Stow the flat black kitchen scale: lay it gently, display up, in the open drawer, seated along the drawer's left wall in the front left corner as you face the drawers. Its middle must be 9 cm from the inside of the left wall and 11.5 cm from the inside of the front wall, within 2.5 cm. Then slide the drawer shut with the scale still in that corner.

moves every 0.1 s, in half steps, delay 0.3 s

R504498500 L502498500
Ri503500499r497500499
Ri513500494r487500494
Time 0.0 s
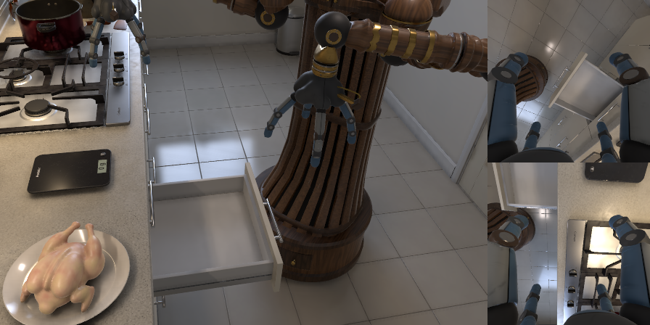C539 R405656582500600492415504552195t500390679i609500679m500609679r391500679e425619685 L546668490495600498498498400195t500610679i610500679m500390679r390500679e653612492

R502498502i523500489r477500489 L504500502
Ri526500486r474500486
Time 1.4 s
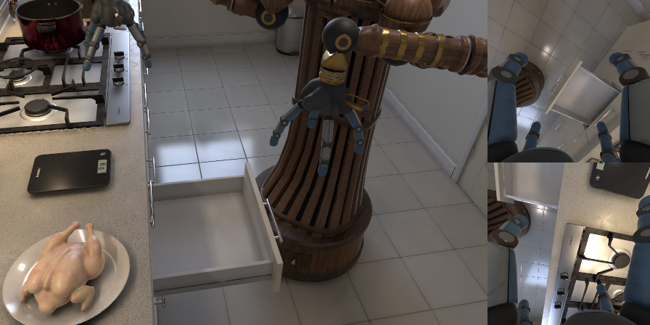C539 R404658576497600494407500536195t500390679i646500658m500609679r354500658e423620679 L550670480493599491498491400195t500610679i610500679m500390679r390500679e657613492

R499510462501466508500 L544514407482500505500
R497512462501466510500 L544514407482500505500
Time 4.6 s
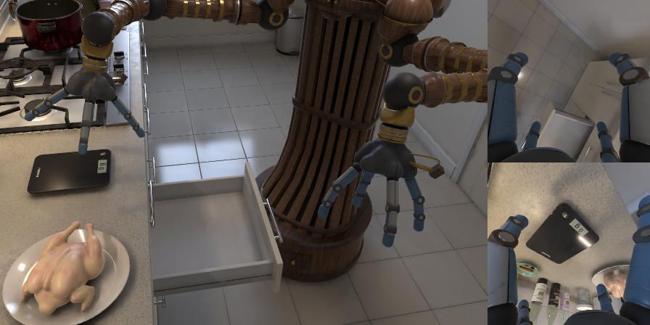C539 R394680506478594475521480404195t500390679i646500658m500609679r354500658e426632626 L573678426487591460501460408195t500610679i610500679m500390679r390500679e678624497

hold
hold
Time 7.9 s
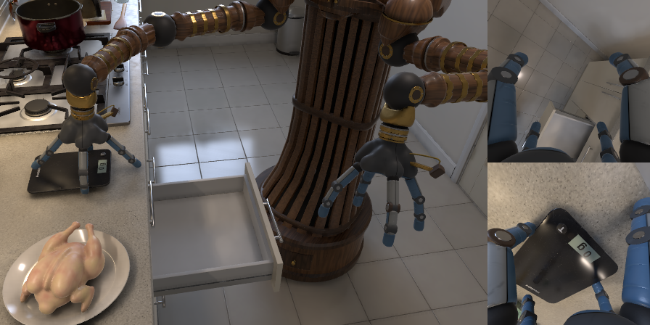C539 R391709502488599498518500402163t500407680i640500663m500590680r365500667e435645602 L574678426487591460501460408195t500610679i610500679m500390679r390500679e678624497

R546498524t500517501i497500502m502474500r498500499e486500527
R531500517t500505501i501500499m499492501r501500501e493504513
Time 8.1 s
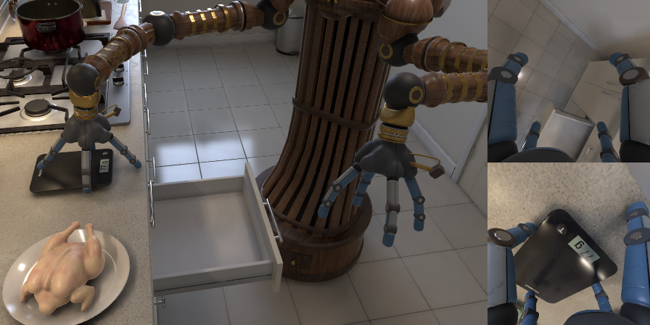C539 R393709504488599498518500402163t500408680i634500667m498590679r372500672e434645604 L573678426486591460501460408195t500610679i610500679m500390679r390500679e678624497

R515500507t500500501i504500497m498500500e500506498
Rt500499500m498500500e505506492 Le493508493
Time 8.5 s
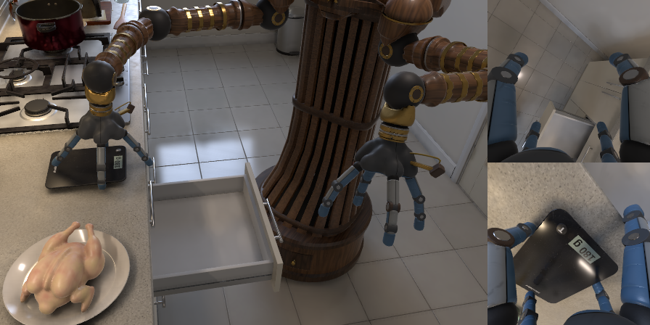C539 R401709507488599497518500402165t500406679i632500669m499591679r371500671e430644612 L574678426487591460501460408195t500610679i610500679m500390679r390500679e679624497

Rt500498500m500502500
Rm500502500
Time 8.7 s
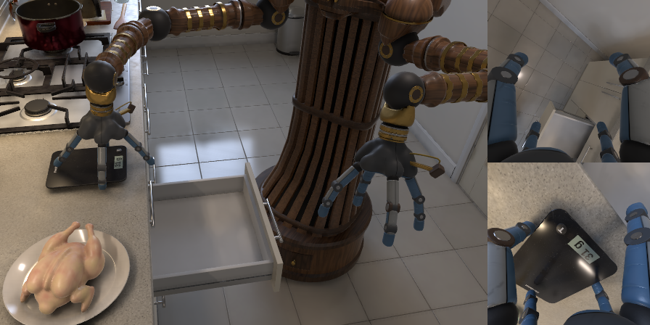C539 R402709507488599497518500402168t500405679i634500667m498592679r373500673e430644612 L573678426486591460501460408195t500610679i610500679m500390679r390500679e678624497

Rr497500498
Ri506500495m501502500r491500494
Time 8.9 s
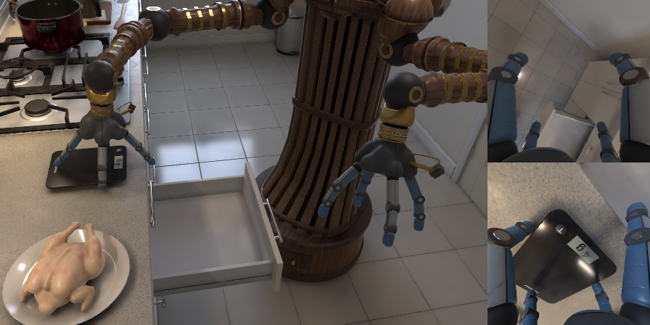C539 R402709507488599497518500402169t500404679i634500667m498593679r373500673e430644612 L573678426487591460501460408195t500610679i610500679m500390679r390500679e678624497

R500498504t500499500i509500493m502504500r490500493
Rt500498500i509500493m502504500r485500489
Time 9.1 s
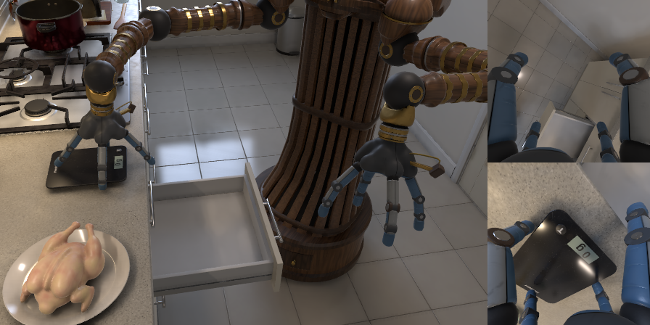C539 R402709507488599497518500402172t500403679i634500667m498594679r373500673e430644612 L573678426487591460501460408195t500610679i610500679m500390679r390500679e678624497

Ri506500495r490500492
Rr491500492
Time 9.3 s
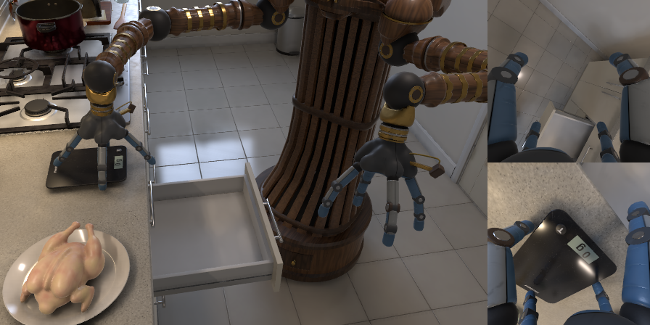C539 R402709507488599497518500402173t500402679i637500665m498595679r369500670e430644612 L573678426487591460501460408195t500610679i610500679m500390679r390500679e678624497

R500498502t500499500m500502500r495500496
R496498502i501500499r495500496
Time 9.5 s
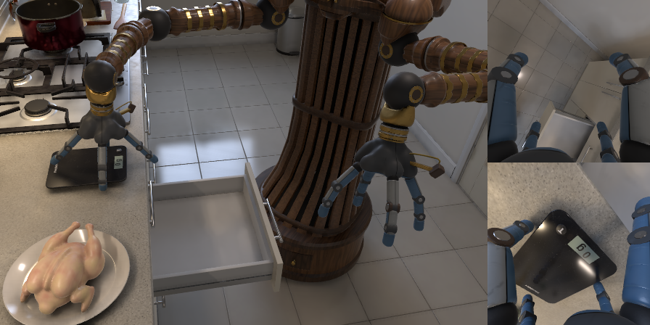C539 R402709507488599497518500402177t500401679i644500660m500598679r362500664e430644612 L573678426487591460501460408195t500610679i610500679m500390679r390500679e678624497

R488498499500500496500t500498500m500503500r495500496
R470498496501500490500
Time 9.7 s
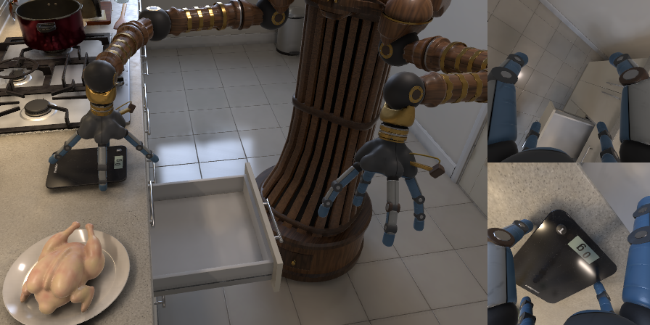C539 R402709507488599497518500402178t500400679i645500659m500598679r359500662e430644612 L573678426487591460501460408195t500610679i610500679m500390679r390500679e678624497

R454500494503502486500t500498500i502500498m500502500
R454502496503502486500
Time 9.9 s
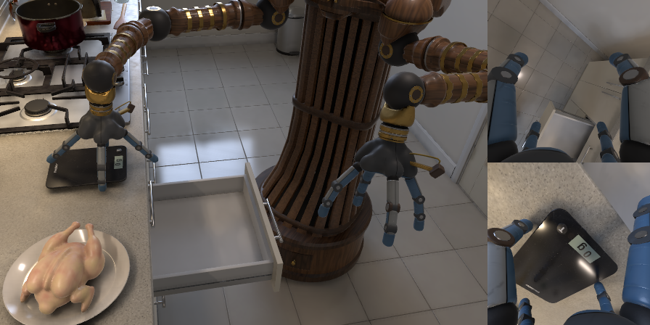C539 R401709507489599498518500402181t500399679i645500659m500600679r356500660e430644612 L573678426487591460501460408195t500610679i610500679m500390679r390500679e678624497

R464500497501500490500
R480498500
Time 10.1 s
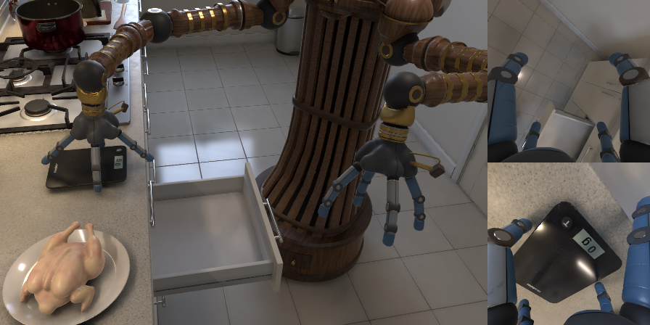C539 R397709506494600498518500402184t500398679i644500659m500602679r355500658e431645609 L574678426487591460501460408195t500610679i610500679m500390679r390500679e678624497

hold
R502498504500500502500
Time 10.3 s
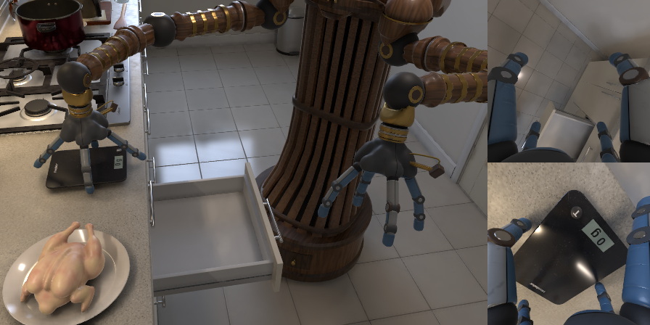C539 R392709505499600500518500402186t500397679i644500659m500602679r354500658e435645603 L573678426487591460501460408195t500610679i610500679m500390679r390500679e678624497

Rt500505500i502500498m500497500
Rt500510500m500492500
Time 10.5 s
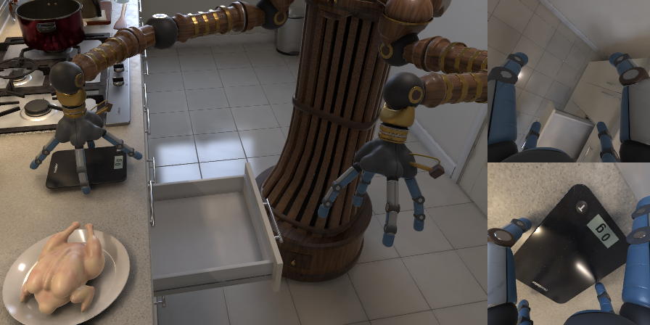C539 R391709505501600500518499402186t500397679i644500659m500602679r354500658e437645600 L573678426487591460501460408195t500610679i610500679m500390679r390500679e678624497

Rt500512500m500489500
Rm500490500
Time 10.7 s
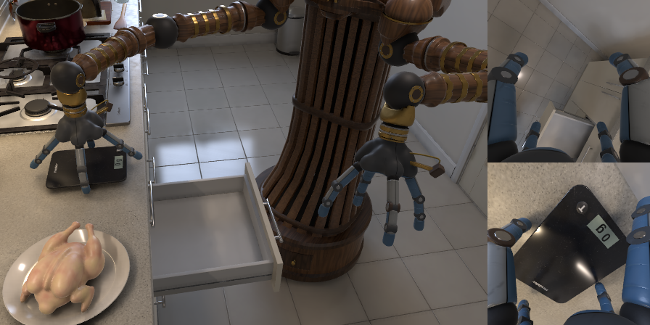C539 R391709505500600500518500402186t500397679i644500659m500602679r354500658e437645600 L574678426487591460501460408195t500610679i610500679m500390679r390500679e679624497

Rt500498501i502500498m500497501
Rt500509502i499500500m500481502r504500503
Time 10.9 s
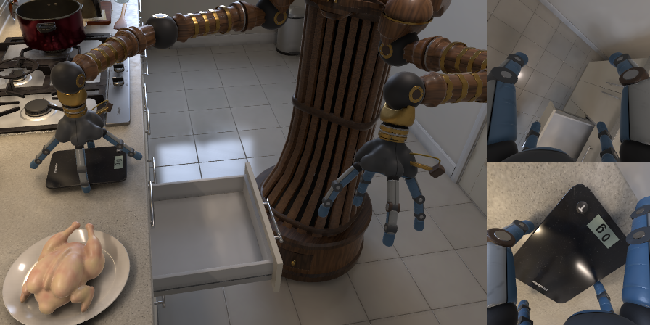C539 R391709505500600500518500402172t500405679i644500660m500596679r354500658e437645600 L574678426487591460501460408195t500610679i610500679m500390679r390500679e679624497

Rt500525502i496500503m500461500r507500506
Rt500534501i494500505m500450497r508500506
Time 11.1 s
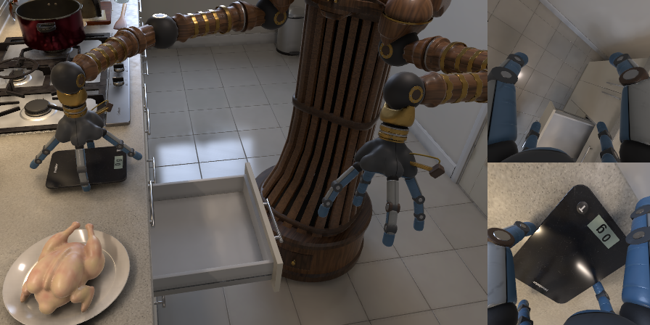C539 R391709505500600500518500402167t500406679i643500660m500593679r354500658e437645600 L573678426487591460501460408195t500610679i610500679m500390679r390500679e679624497

R500496504t500533500i495500504r508500506
R500484504t500538498i496500503m500447494r508500506
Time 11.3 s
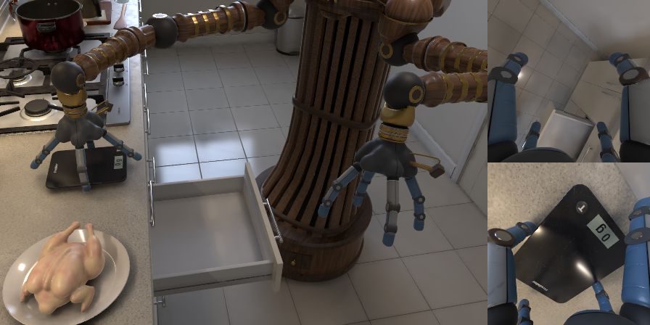C539 R391709505500600500518500402165t500406680i640500663m500591680r357500660e437645600 L574678426487591460501460408195t500610679i610500679m500390679r390500679e679624497

R502468504i496500503r508500505
R502456504i496500503r508500505
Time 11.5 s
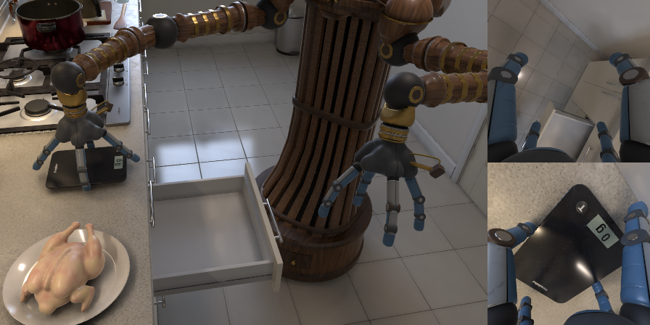C539 R391709505500600500518500402163t500407680i635500667m500590680r362500664e437645600 L574678426487591460501460408195t500610679i610500679m500390679r390500679e679624497

R502452504r508500505
R502458504r508500505
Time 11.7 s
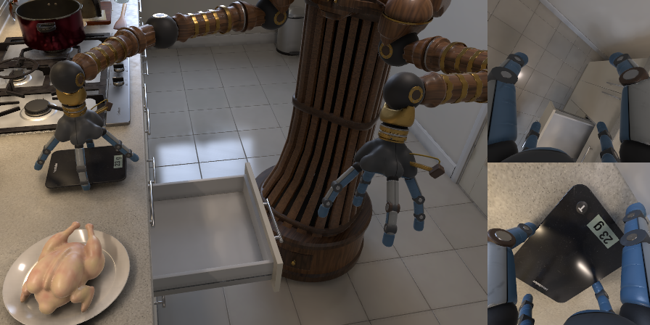C539 R391707505500600500518500402163t500408680i633500668m500590680r366500667e437645599 L573678426487591460501460408195t500610679i610500679m500390679r390500679e679624497

R504470504r509500505
R502482504
